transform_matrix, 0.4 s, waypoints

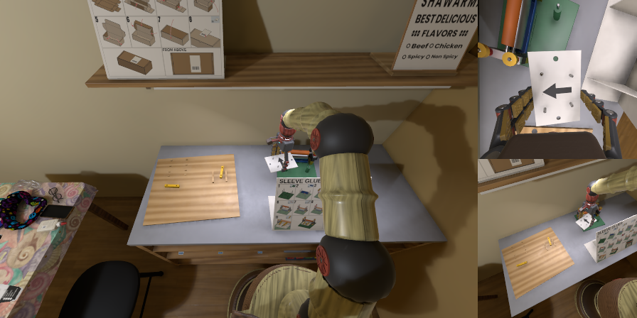R 664 125 160, -9 -1 -100, -88 -47 8, 99. Base. Camera 53 210 932, 60 14 -79, 22 -98 0
matrix: 0.473 -0.877 -0.088 0.664 -0.881 -0.474 -0.011 0.125 -0.032 0.083 -0.996 0.160; gripper: 0.099
base: 0.000 0.000 0.000

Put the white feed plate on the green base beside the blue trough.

matrix: 0.156 -0.980 -0.125 0.724 -0.988 -0.154 -0.024 0.016 0.004 0.127 -0.992 0.155; gripper: 0.089
